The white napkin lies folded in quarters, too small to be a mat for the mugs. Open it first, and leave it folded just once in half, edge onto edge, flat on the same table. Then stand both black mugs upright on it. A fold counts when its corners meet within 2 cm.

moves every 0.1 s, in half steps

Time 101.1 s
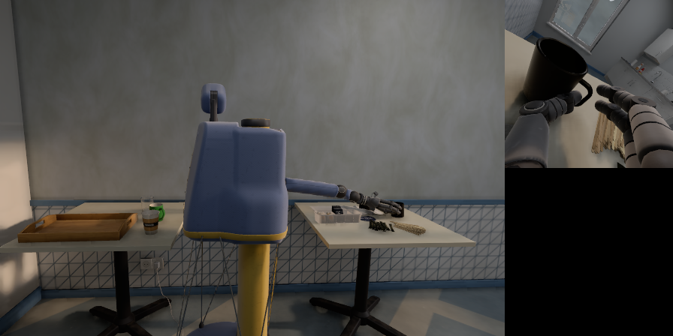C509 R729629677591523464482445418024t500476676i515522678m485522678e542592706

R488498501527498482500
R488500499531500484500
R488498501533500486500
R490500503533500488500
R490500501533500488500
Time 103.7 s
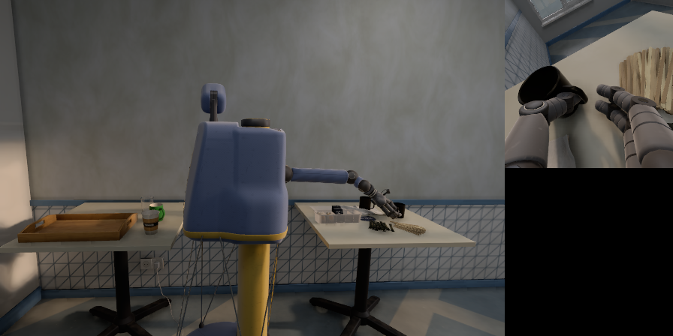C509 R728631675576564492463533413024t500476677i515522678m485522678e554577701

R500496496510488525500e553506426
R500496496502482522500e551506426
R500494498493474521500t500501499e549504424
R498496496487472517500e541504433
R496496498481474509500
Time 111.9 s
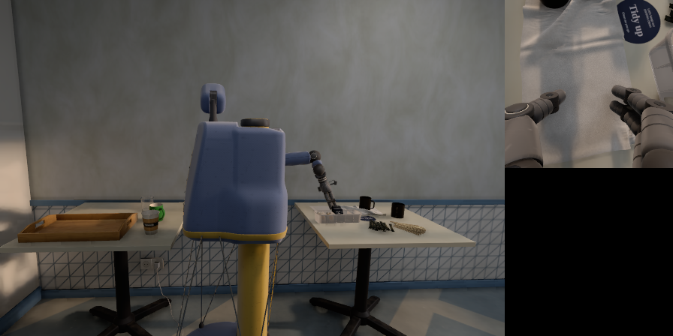C509 R638632713537593495486500401079t500448677i515549678m485550678e503564745

R482488479513528507500e512472501
R484490477513528507500e514486497
R480494473513528507500
R478494471515528507500
R476500468515528507500
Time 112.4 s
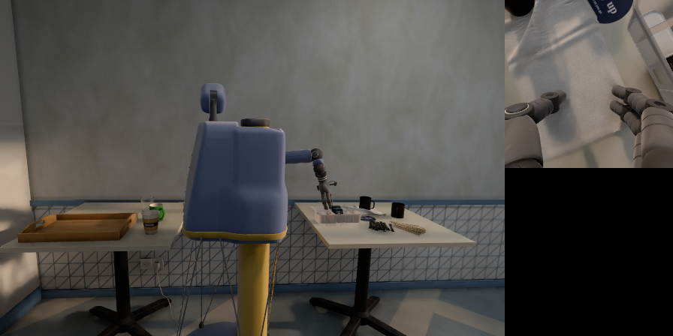C509 R633631707531595498460511409079t500448677i515549678m485550678e506560744

R476504466513526507500
R482510477506516504500
R489514491502506502500
R494514500
R498508500
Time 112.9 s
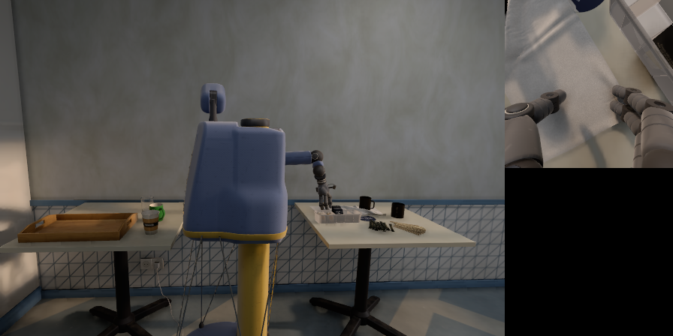C509 R629635703528596499451514414079t500448677i515549678m485550678e507560744

R494502498500500500500
R490500499500502500500
R486498501502504500500
R484498503502504500500
R482498503502504500500m500502500
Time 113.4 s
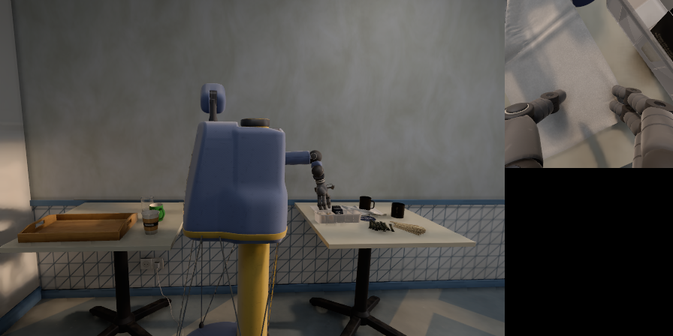C509 R627635704528596499449514415078t500448677i515549678m485549678e505559745

R482498501502506500500
R488498499
R494498498
Rm500502500
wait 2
R494498500502502498500m500503501
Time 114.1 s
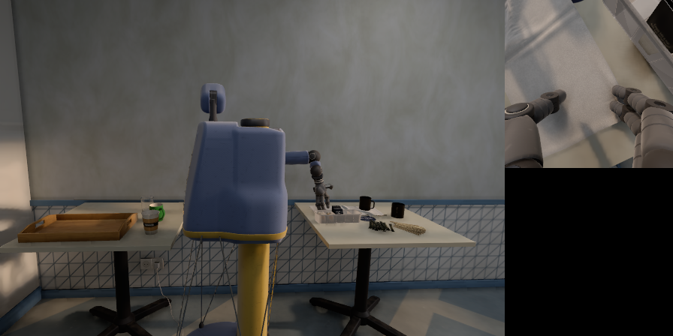C509 R625635704527596499447514417078t500448677i515549678m485549678e503559746

R488498501
R484498503502504500500
R484500501502506500500
R484500501502506500500
R486500501502504500500
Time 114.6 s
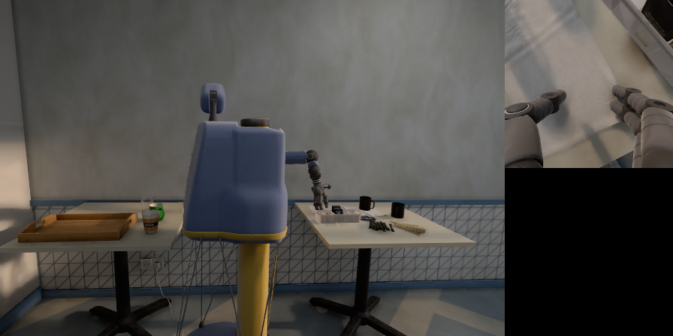C509 R622634705528596499444515419079t500448677i515549678m485550678e499558748

R490500501
hold
Rm500502500
R498500498
hold
R498492498
R504482498t500496500i500505500m500507500
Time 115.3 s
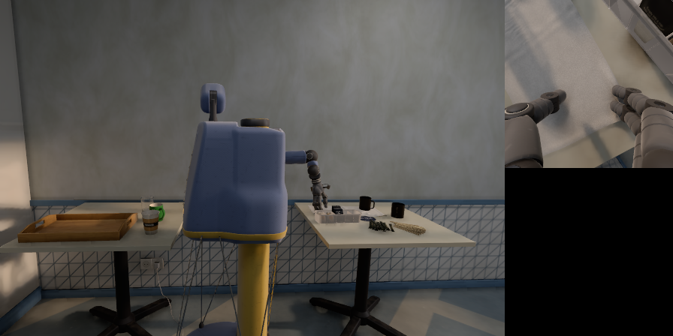C509 R621634706528596499443516419079t500448677i515549678m485551678e499558748

R530454496499490492500t500488500i500513500m500514500e514500495
R558430494497478486500t500487500i500514500e525500490
R576424493497472482500t500490500m500508500
R583432488497470480500
R589442486496468478500e546512477
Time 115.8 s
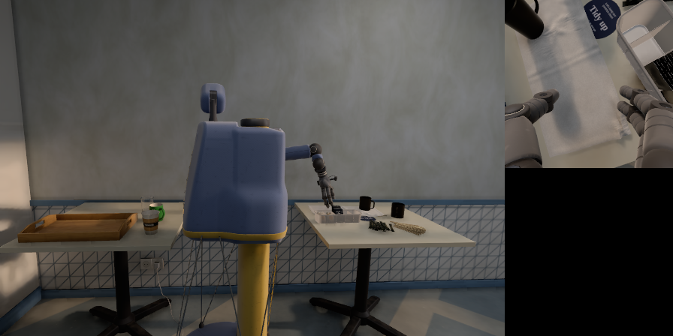C509 R636619704539592503461519410106t500435677i515563678m485564678e507556745

R593450483496466478500e552524470
R593462481496466478500e552528468
R593472479498468476500e552526466
R595482477498466476500e553530462
R594486471496466476500e559528456
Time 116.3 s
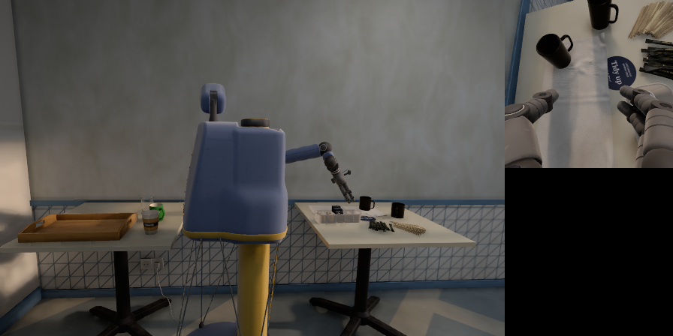C509 R662610700553584513494519402107t500435677i515564678m485564678e523562735

R594490465496468478500e563530449
R596492463498468478500e562534445
R598494463498466476500e564534439
R598496463496466476500e564534435
R598500465496468478500e563532431
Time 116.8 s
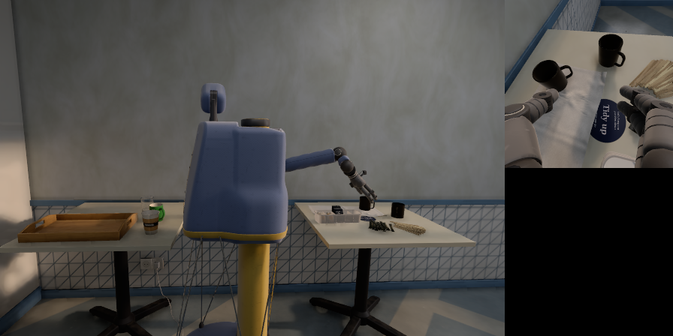C509 R689608691562574527528512405107t500435677i515564678m485564678e541569718

R600504467499472480500e561532428
R602512469499474480500e557532426
R602522473499476482500e555530422
R602530475501476482500e553528420
R595532477501480482500e547524423
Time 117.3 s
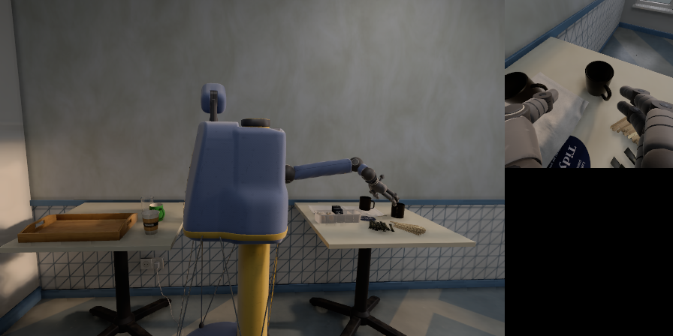C509 R717613683564566540551503414107t500435677i515564678m485564678e558576696

R557522484501488488500e527518450
R518504495
hold
R496496498
R498498498
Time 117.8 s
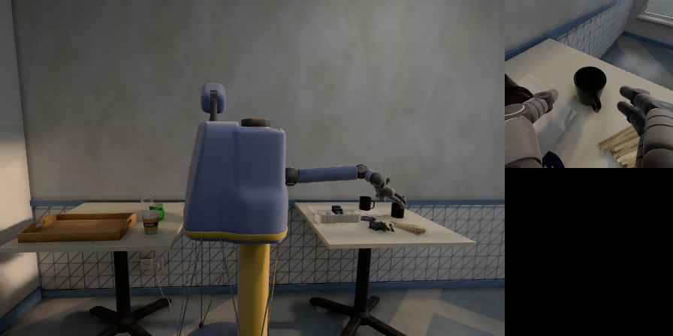C509 R725616681565563543556500417107t500435677i515564678m485564678e561578689

hold
R498498498
R498498498
R498498500
hold
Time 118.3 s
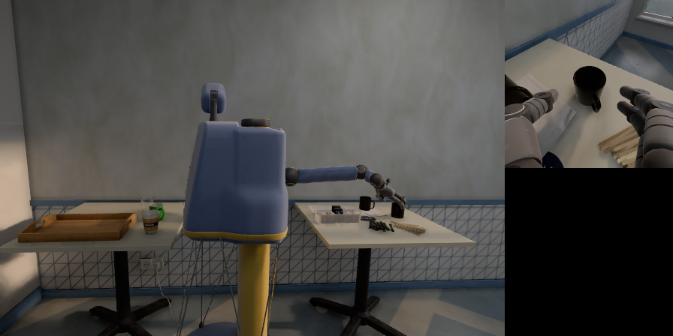C509 R725616681565562544555500417107t500435677i515564678m485564678e561578690

hold
hold
R513510507t500501500i500499500m500498500e507502487
R527526516e514504475
R533534518t500501500e518506469
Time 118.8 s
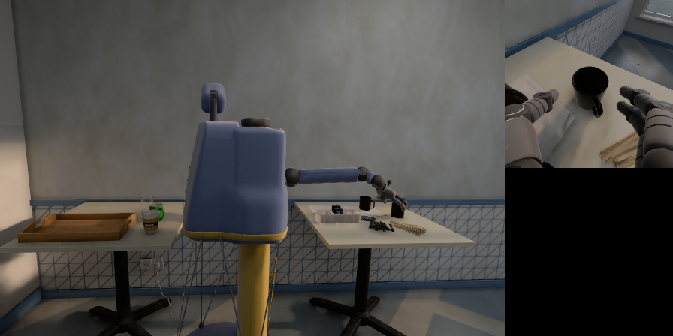C509 R729621684565563543556500417105t500436677i515563678m485563678e562579687

R531530516t500503500i500497500m500497500e518506467
R527526516t500504500e516506469
R521520515t500513500i500491500m500491500e516504471
R515514511t500503500i500496500m500496500e510504477
R508506505t500501500i500496500m500495500e509502483
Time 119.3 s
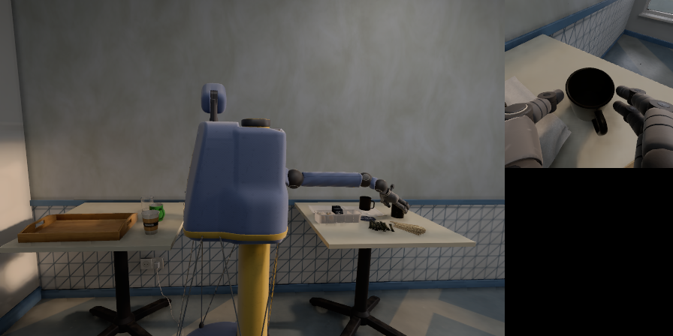C509 R736627688565563543556500417090t500444677i515557678m485556678e566580680

R504502500t500498500i500498500
Rt500501500
Rt500501500i500498500m500498500
Rt500511499i500490499m500490499
Rt500502500i500497500m500497500
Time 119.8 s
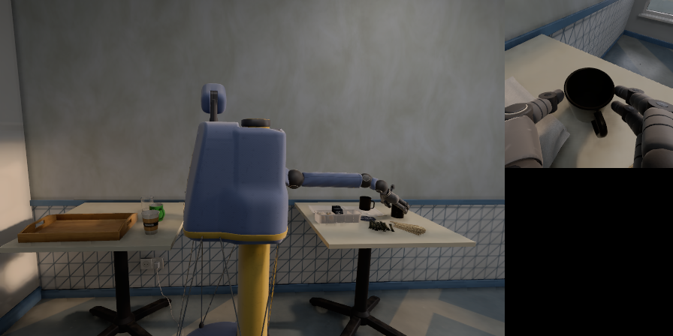C509 R736628688565562543555500417081t500447677i515551678m485550678e566580680

Rt500508500i500491500m500491500
Rt500512500i500488500m500488500
Rt500512500
Rt500501500i500499500m500499500
Rt500514497i500490498m500491498
Rt500526494i500480496m500481496
R496494498t500535490i500473494m500474494
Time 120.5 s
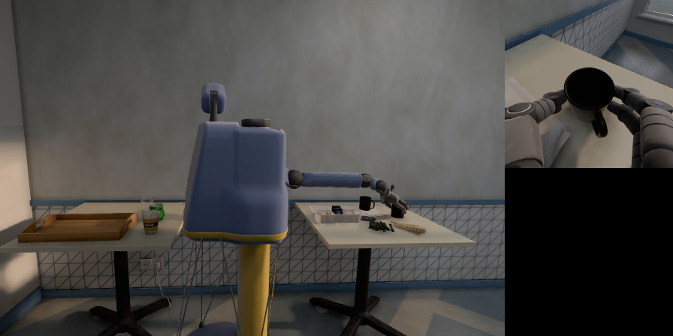C509 R736628688565562543555500417069t500453676i515546678m485544678e566580680

R494484496t500533491
R490474499t500534491i500472494m500473494
R480460499
R472454500
R478466502
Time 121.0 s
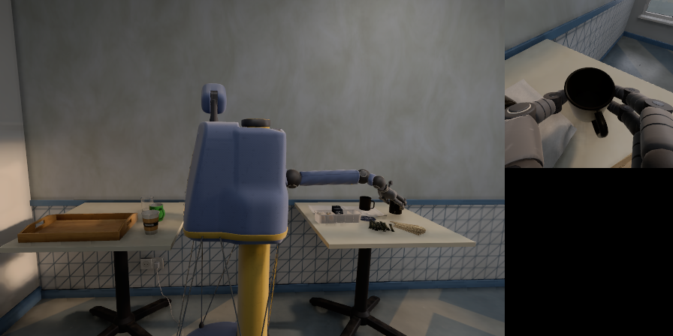C509 R732620689565562543555500417068t500454676i515546678m485543678e563580685

hold
R498496496
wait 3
R496494498
hold
hold
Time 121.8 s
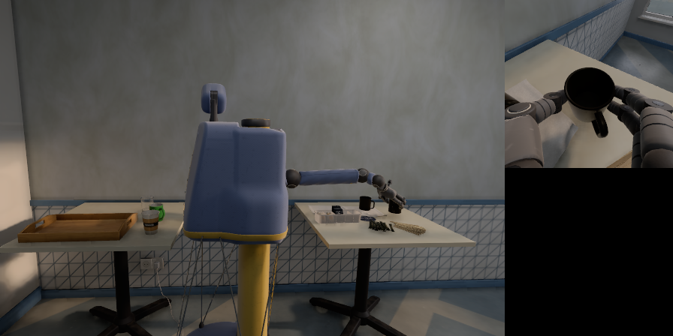C509 R731620689565562543555500417068t500454676i515546678m485543678e563581685

hold
R454486503
R409478510500502500500
R387480522500504498500e415556578
R391488524500504500500e418552566
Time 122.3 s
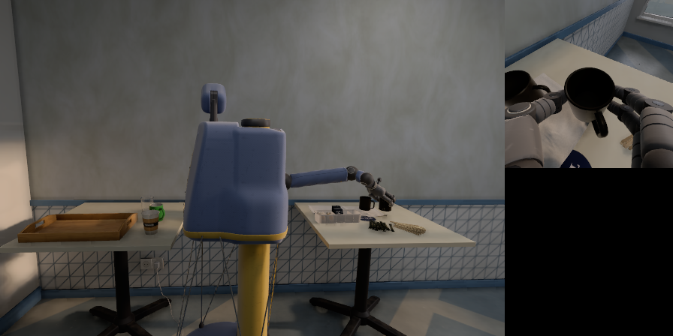C509 R713617692566562542554500416068t500454676i515546678m485543678e551588697

R394502530500504500500
R398510537e421514574
R403520545500502502500e424484584
R411526546500502502500e428470581
R436530533e446472558
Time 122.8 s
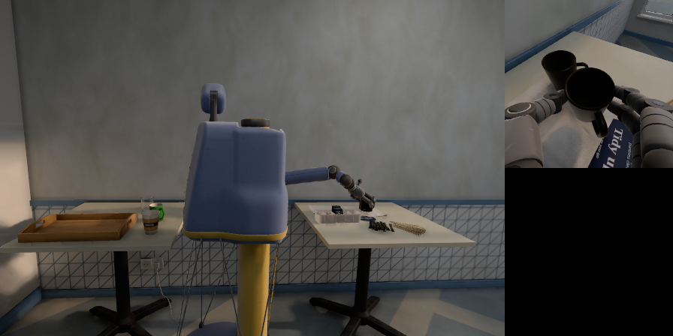C509 R689623703568561541552500414068t500454676i515546678m485543678e530590718

R465526515e470484530
R486518503
R496510498
R498502498
hold
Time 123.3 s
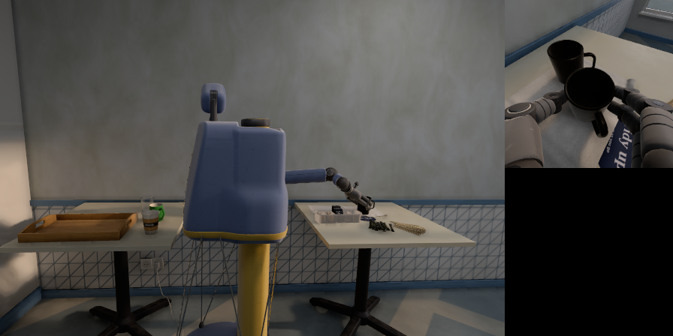C509 R686627705567562541552500414068t500454676i515546678m485543678e526589722

hold
R498494498
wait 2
R498496496
R500494496
R500494496
hold
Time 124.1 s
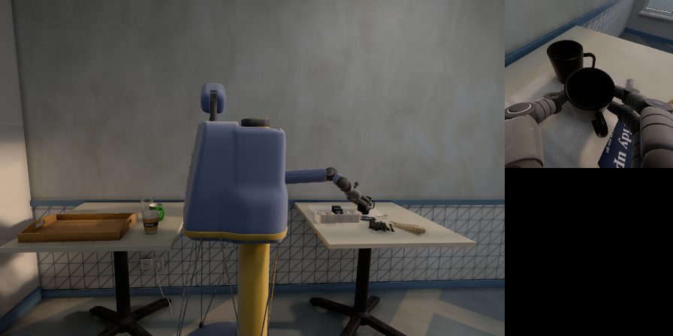C509 R686627704567562541552500414068t500454676i515546678m485543678e526589722

hold
R498496498t500526494i500478496m500480496
Rt500509499i500493499m500493499
Rt500499500i500501500m500501500
Rt500498500i500502500m500502500
Rt500497500i500503500m500503500
Rt500497500i500504500m500504500
Rt500491500i500509500m500510500
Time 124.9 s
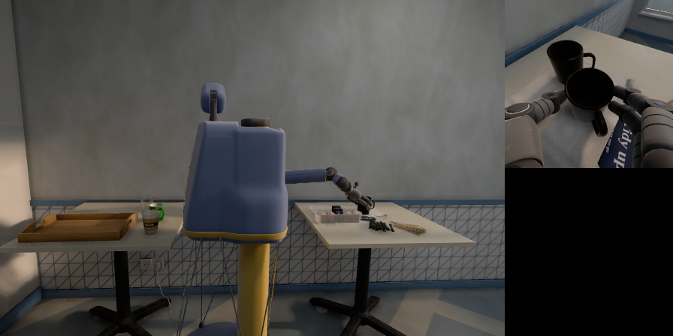C509 R686627704567562541552500414076t500450676i515549678m485547678e526588722

Rt500493500i500506500
Ri500504500m500506500
hold
R496494496t500496500i500504500m500504500
R483484489t500493500i500507500m500507500
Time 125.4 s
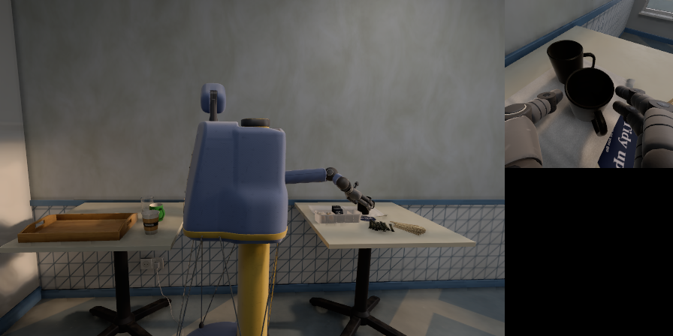C509 R686627704567562541552500414093t500442676i515557678m485556678e526589722

R469468480t500497500i500504500m500504500
R456450471t500493500i500508500m500508500e491492513
R445438464e497480514
R443428462i500505500m500505500e505468514
R445426464500500502500e513458511
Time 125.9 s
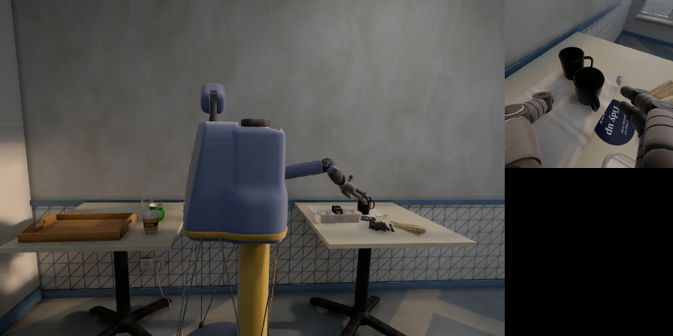C509 R673612696568561540551500414109t500434676i515565678m485565678e524585725

R454434469e517450511
R462450477e515458509
R479470487
R492488495
hold
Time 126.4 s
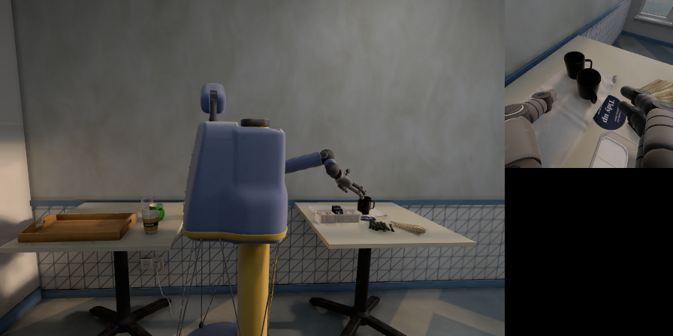C509 R666604692567562540551500414109t500433676i515565678m485565678e527577727

hold
hold
hold
R498496498
hold
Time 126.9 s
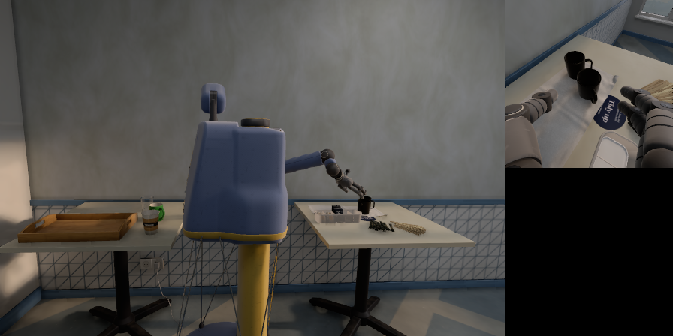C509 R667604693567562541551500414109t500433676i515565678m485565678e527577727

hold
hold
hold
hold
hold
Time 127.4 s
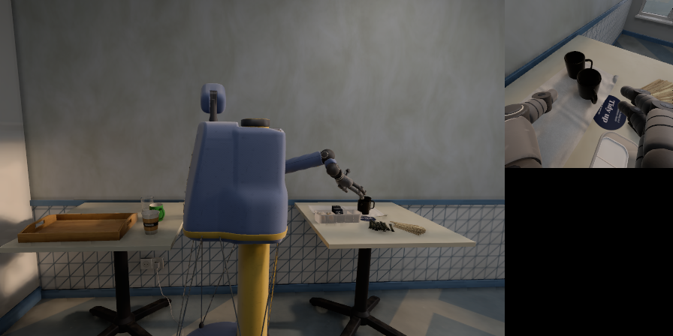C509 R667604693567562541551501414109t500433676i515565678m485565678e527577727

done
